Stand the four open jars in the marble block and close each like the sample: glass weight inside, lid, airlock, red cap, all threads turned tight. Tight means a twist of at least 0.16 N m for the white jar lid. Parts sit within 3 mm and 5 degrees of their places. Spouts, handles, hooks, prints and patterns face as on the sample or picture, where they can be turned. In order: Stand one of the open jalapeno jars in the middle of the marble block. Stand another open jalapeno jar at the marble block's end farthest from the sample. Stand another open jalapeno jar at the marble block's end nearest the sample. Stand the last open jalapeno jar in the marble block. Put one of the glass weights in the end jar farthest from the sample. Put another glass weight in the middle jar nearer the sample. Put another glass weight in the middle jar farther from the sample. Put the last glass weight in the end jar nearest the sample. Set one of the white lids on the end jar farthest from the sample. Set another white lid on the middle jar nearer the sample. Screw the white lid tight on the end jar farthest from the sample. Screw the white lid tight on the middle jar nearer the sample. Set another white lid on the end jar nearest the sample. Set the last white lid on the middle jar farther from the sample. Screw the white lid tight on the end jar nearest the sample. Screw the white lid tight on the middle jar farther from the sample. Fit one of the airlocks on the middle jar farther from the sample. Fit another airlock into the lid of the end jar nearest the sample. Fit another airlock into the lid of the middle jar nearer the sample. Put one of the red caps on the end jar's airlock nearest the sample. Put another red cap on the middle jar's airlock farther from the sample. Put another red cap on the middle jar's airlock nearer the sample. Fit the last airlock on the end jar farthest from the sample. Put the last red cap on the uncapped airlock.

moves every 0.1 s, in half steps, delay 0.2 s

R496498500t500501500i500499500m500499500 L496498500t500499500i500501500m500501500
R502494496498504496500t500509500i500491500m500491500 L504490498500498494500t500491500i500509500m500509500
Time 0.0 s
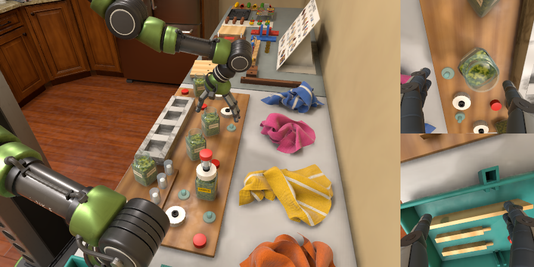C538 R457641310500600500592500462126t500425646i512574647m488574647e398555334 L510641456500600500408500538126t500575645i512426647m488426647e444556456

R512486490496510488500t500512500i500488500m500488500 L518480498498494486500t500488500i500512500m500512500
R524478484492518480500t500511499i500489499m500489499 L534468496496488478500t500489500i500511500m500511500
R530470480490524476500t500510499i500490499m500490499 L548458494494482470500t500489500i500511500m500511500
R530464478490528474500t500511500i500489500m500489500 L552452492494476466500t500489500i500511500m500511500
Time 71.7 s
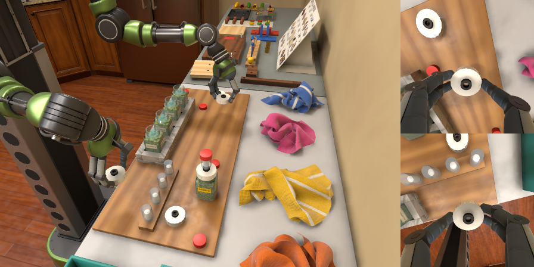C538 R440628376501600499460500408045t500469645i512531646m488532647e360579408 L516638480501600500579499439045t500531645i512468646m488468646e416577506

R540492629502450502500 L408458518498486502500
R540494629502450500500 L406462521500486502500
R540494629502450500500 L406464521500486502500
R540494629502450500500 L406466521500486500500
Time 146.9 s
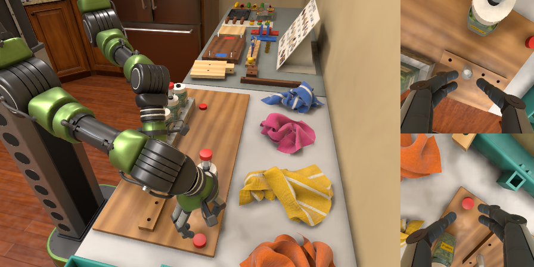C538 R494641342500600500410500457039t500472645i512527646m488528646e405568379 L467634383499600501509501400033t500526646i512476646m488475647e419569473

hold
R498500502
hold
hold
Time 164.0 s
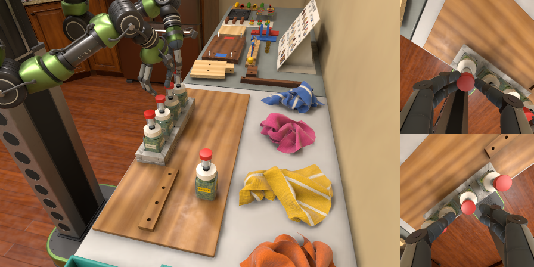C538 R463607445500600499427500431043t500470646i512529647m488529646e373579405 L474612488500600501527501404024t500520644i512480646m488478646e386579511

L498514500
L498516500
L498518500
L498520498t500485494i500514495m500515495
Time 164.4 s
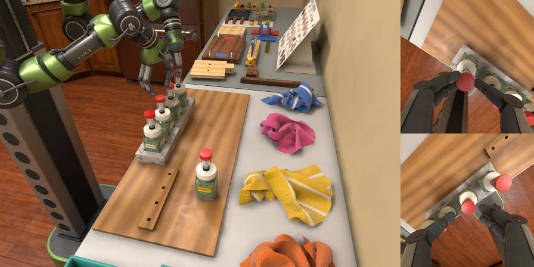C538 R463607445500600499427500431043t500470646i512529647m488529646e373579405 L474615488500600501527501404024t500520644i512480646m488478646e386579511

L498518498
L496514499
hold
hold
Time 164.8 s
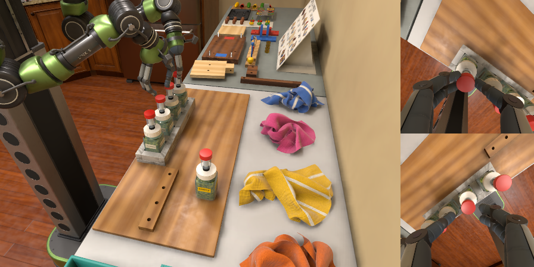C538 R463607445500600499427500431043t500470646i512529647m488529646e373579405 L474617488500600501527501404023t500520644i512480645m488478645e385579511

hold
L498498500500504500500
L496488501500506500500
L496486501500506500500
hold
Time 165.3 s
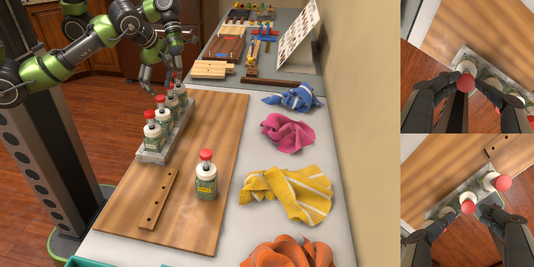C538 R463607445500600499427500431043t500470646i512529647m488529646e373579405 L474617488500600502526502403023t500520644i512481645m488478645e385579511

hold
L498494498
hold
hold
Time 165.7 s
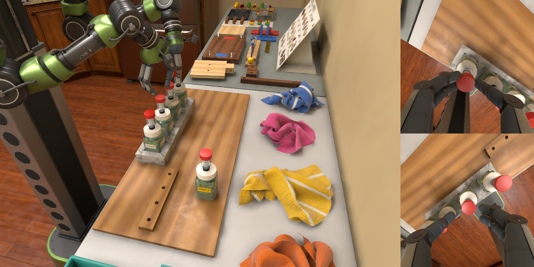C538 R463607445500600499427500431043t500470646i512529647m488529646e373579405 L474616488500600502524501403024t500520644i512481645m488478646e386579511

hold
R496498489t500496500i500504500m500504501 L498508500
R491498475t500488500i500512500m500512501 L498518500t500488496i500510497m500511496
R485496456t500482500i500518500m500518500 L498512498t500496499i500503499m500504499
R482496440 L496500499t500501500i500499500m500499500
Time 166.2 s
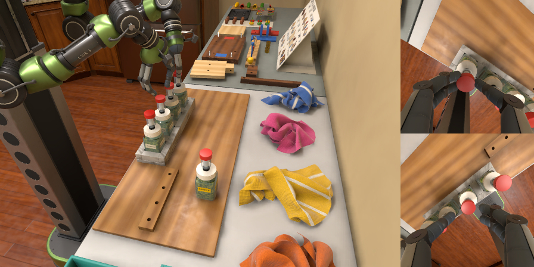C538 R463607445500600499427500431044t500469646i512530647m488530646e373579405 L474616488500600502524501403024t500520644i512481645m488478646e386579511

R479494425 Lt500502500i500498500m500498500
R477494415 L498496498t500503500i500497500m500497500
R475492407 L498482500t500504500i500496500m500496500
R473492403500500500500 L498462502t500506501i500493501m500494501
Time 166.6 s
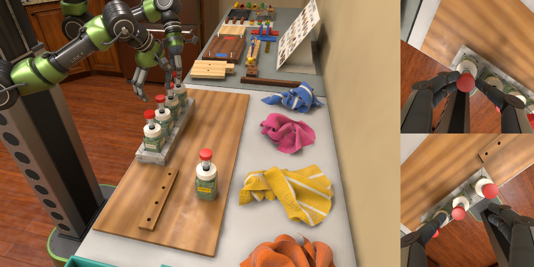C538 R460606435501600499427500431078t500452646i512547647m488547647e367580403 L474617488500600502524502403028t500522644i512478646m488476646e386579511

R473492403 L501438514500498500500t500506501m500496501
R471492404 L503422528500496500500t500506501i500494501m500497501
R473494405 L510426553500492500500t500512500i500488500m500490500
R474494409 L517442574500488500500t500519500i500481500m500482500
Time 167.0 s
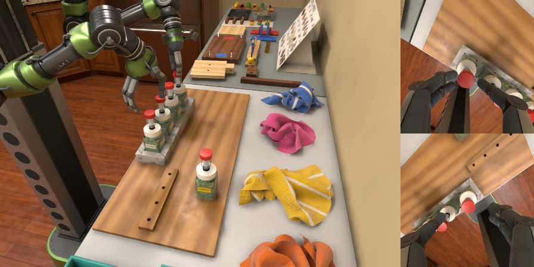C538 R456605419501600500427501431079t500451646i512547647m488548646e362579403 L474610489500600501524501403040t500529645i512472646m488471646e388579510

R477494417 L523470593498484500500
R479494425 L525492603498482500500t500510500
R482494438 L523506597500482500500
R484494450 L519510584500484500500m500498500
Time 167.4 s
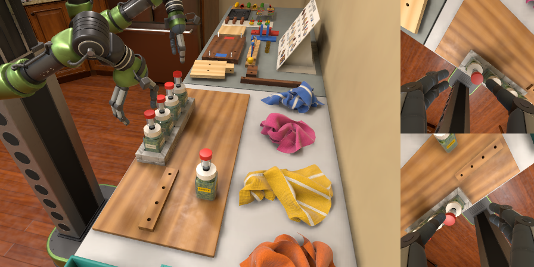C538 R452604404501600500427501431079t500451646i512547647m488548646e359579404 L477602501500600501531500405074t500546645i512455647m488455647e393580510

R487496464 L512508563500488500500
R491498473 L509506543
L503504524502496500500
hold
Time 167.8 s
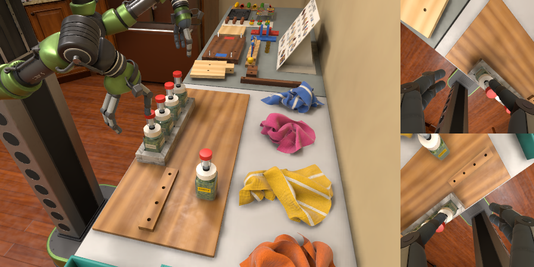C538 R450604397501600500428501431079t500451646i512547647m488548646e359579405 L481603513500600500538500408079t500549645i512453647m488453647e396580510

R497498496
R498498498 L498498500
L498498500500500498500
hold
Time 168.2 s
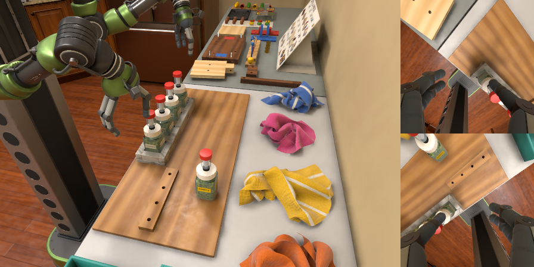C538 R450604395501600500428500431079t500451646i512547647m488548646e359579405 L481604516500600500540500408079t500549645i512453647m488452647e397580510

hold
hold
hold
hold
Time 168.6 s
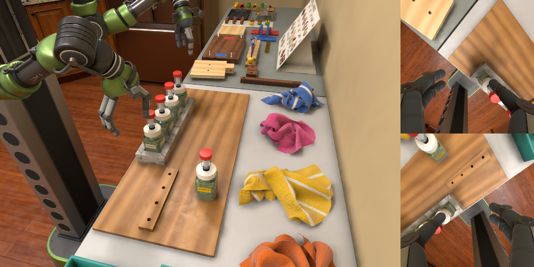C538 R450603395501600500427500431079t500451646i512547647m488548646e360579405 L481604516501600500540500408079t500549645i512453647m488452647e397580510

hold
hold
hold
hold
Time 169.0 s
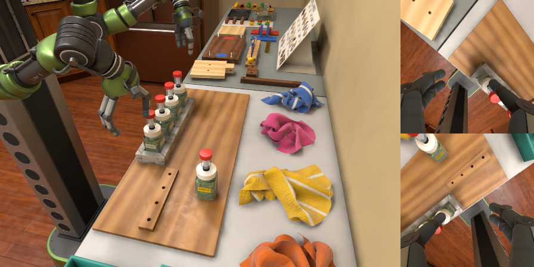C538 R450603395501600500427500431079t500451646i512547647m488548646e360579405 L481604516501600500540500408079t500549645i512453647m488452647e396580510

hold
hold
hold
hold
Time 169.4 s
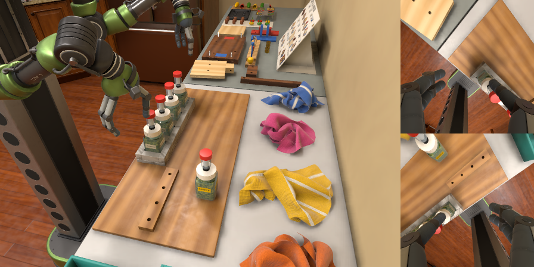C538 R450603395501600500427500431079t500451646i512547647m488548646e360579405 L481604516501600500540500408079t500549645i512453647m488452647e396580510

done
